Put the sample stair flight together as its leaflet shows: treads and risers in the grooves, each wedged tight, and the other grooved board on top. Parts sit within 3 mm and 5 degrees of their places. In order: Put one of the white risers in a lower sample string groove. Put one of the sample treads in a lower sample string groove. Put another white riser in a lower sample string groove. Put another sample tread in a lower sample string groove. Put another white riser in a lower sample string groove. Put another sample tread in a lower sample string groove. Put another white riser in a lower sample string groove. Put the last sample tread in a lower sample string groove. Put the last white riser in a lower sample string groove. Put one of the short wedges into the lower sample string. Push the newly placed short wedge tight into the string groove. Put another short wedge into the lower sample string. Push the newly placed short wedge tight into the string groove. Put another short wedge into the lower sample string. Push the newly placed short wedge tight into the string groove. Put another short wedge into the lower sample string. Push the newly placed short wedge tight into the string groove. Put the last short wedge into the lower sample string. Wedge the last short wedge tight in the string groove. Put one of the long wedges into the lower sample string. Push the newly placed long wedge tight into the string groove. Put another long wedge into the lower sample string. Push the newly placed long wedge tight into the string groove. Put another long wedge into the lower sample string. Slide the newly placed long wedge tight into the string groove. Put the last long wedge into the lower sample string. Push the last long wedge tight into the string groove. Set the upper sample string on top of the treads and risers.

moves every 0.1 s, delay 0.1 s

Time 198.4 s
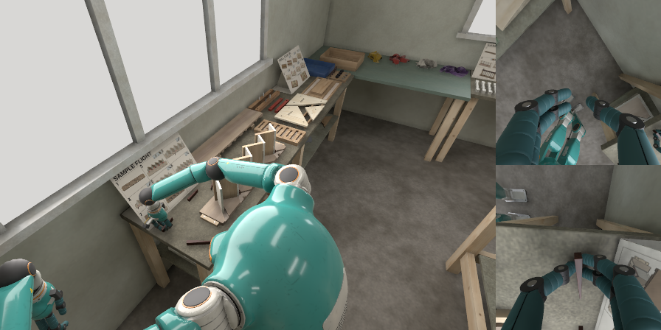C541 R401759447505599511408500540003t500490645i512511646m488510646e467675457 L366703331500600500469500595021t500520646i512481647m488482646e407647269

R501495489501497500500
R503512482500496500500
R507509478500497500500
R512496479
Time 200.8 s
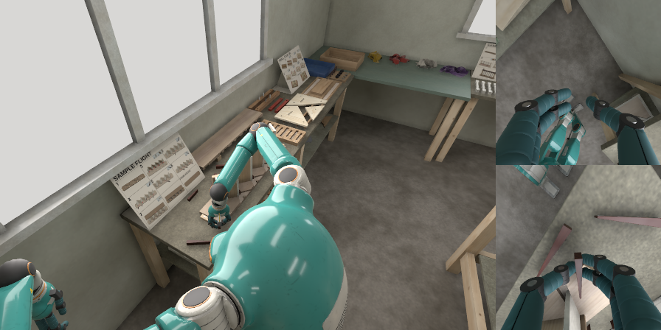C541 R467750446492599511402494482003t500490645i512511646m488510646e513660493 L366703331500600500469500595021t500520646i512481647m488482646e407647269

R525493516499490501500
R521494519499491501500
R512499520500493500500
R503503519500494500500
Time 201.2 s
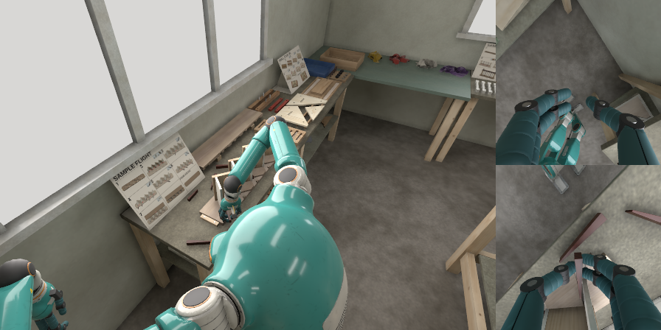C541 R479748454489599508406492467003t500490645i512511646m488510646e532653496 L366703331499600500469500595021t500520646i512481647m488482646e407647269

R499503512
hold
hold
R500500500
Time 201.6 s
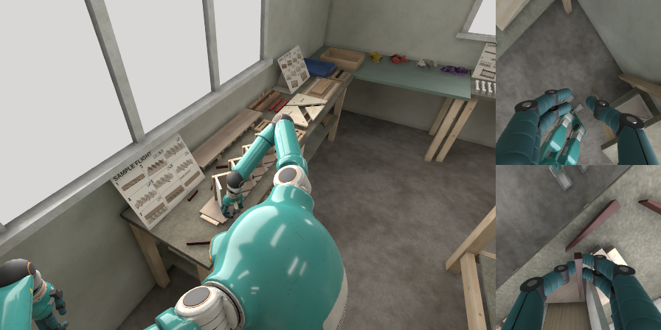C541 R479749458489599508407492463003t500490645i512511646m488510646e534652496 L366703331500600500469500595021t500520646i512481647m488482646e407647269

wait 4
R494503505500499500500
R488507510500498500500e491501499
R487509510500498499500e489500500
R490509508500498499500
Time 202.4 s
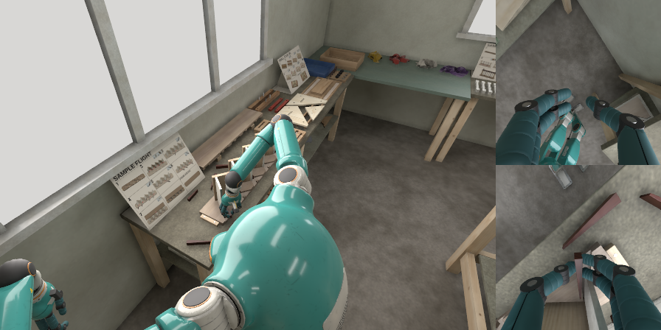C541 R476750460489599508408492462003t500490645i512511646m488510646e532652496 L366703331499600500469500595021t500520646i512481647m488482646e407647269

R494509505
R498509502
R500506500t500522488i500481490m500480490
hold
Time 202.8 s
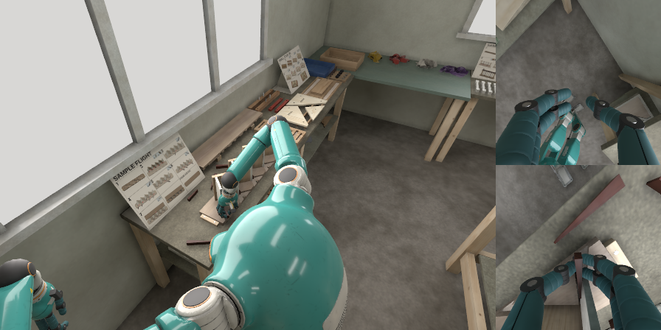C541 R473754463490599507409493460003t500490645i512511646m488510646e529654496 L366703331500600500469500595021t500520646i512481647m488482646e407647269

hold
Rt500511495i500490496m500490496
Rt500501500i500500501m500499500
Rt500499500i500501500m500501500
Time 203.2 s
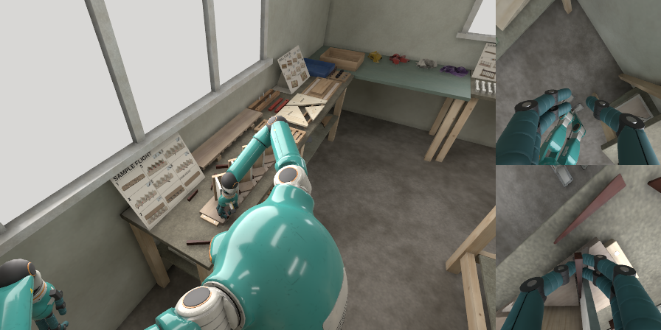C541 R473754463490599507409493460004t500490645i512511646m488510646e529654496 L366703331500600500469500595021t500520646i512481647m488482646e407647269

Rt500497500i500502500m500502500
Rt500496500i500503499m500503499
Rt500493500i500504499m500506499
Rt500491502i500505500
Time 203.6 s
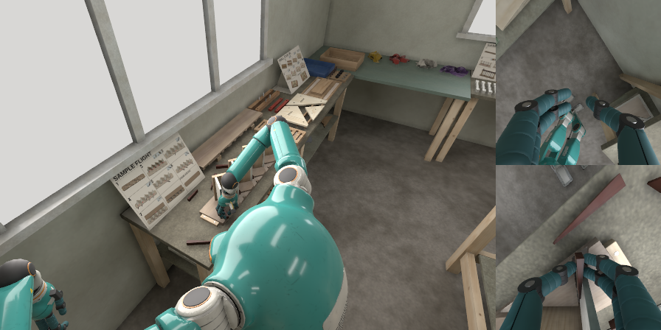C541 R473754463489599507409493460009t500488643i512516646m488514646e529654496 L366703331500600500469500595021t500520646i512481647m488482646e407647269

Rt500490502m500504500
Rt500490503
Rt500491503i500503501
Rt500492503i500503501
Rt500492503i500503501
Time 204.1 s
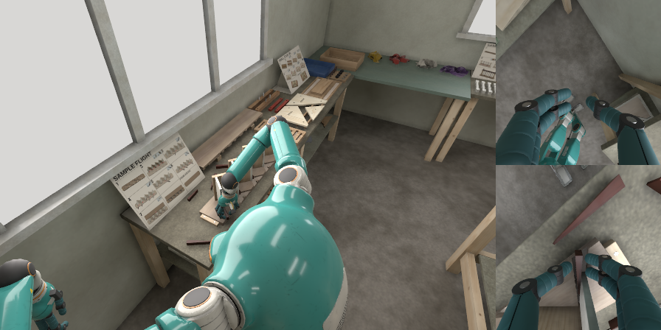C541 R473754462489599507409493460019t500482645i512518646m488518646e529654496 L366703331499600500469500595021t500520646i512481647m488482646e407647269

hold
hold
R503501500500498501500i500499500
R504496496500494503500t500493502
R505492492500490505500i500498500
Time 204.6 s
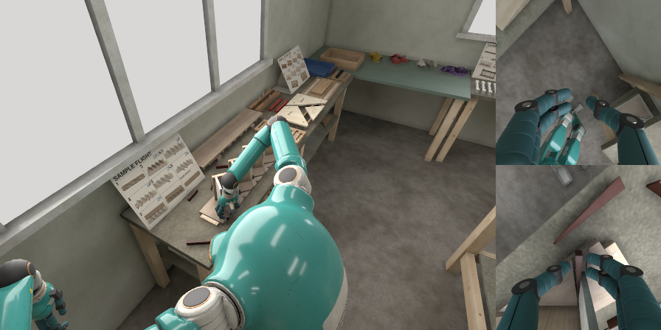C541 R474753462487599507411492456025t500476647i512519647m488518646e530654496 L366703331500600500469500595021t500520646i512481647m488482646e407647269

R504490490500487507500t500502500
R504493489499485508500t500505499
R503497489498483508500t500506499
R502499490498483508500t500504499
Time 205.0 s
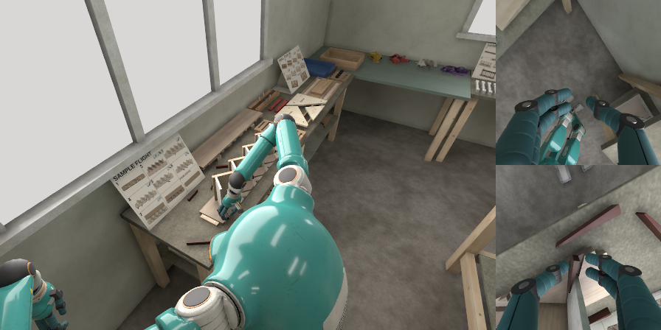C541 R475750457476597502422483440023t500478647i512518647m488518646e536652496 L366703331499600500469500595021t500520646i512481647m488482646e407647269

R502500491498484508500t500502499
R502500491497484508500
R501500490497483508500
R501502492497483507500
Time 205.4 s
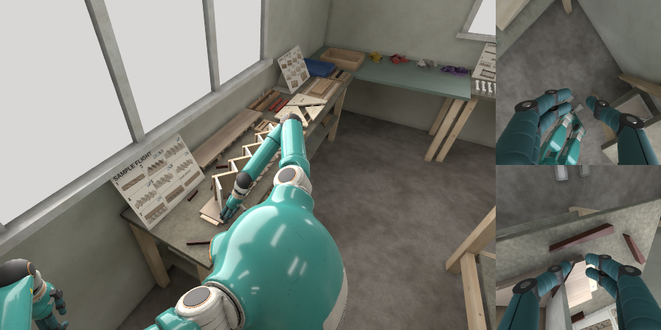C541 R475750453465593491443472423020t500481646i512518647m488518646e542651496 L366703331499600500469500595021t500520646i512481647m488482646e407647269

R500505494496484507500
R498507497496486506500
R498508500497489504500
R497506505498493503500
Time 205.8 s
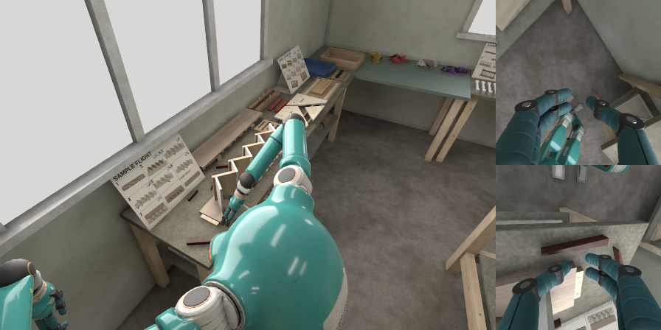C541 R475752450460589478465463414020t500481645i512518647m488518646e545651495 L366703331499600500469500595021t500520646i512481647m488482646e407647269

R497503508
R496501512e494492500
R495500517e493488500
R494500520e492490499
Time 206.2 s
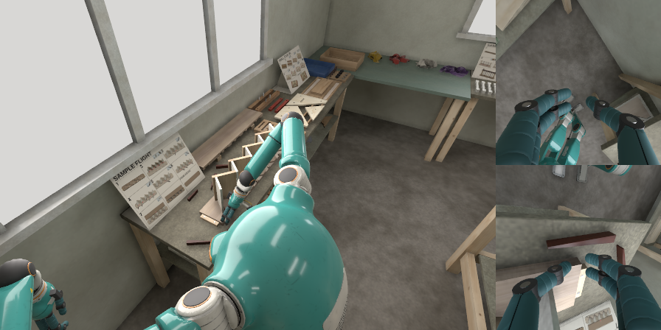C541 R473753456459588475469461413020t500481645i512518647m488518646e542648495 L366703331500600500469500595021t500520646i512481647m488482646e407647269

R494500521e494492499
R495500519e496496499
R497502515e499499500
R498501511e500501500
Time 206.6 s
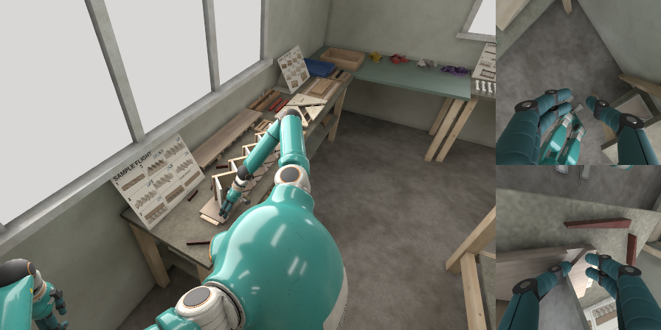C541 R471754464459588475469461413019t500482645i512518647m488518646e541646495 L366703331500600500469500595021t500520646i512481647m488482646e407647269

R498501509e501502500
R498500508t500496501e502501500
Rt500494502
Rt500492503
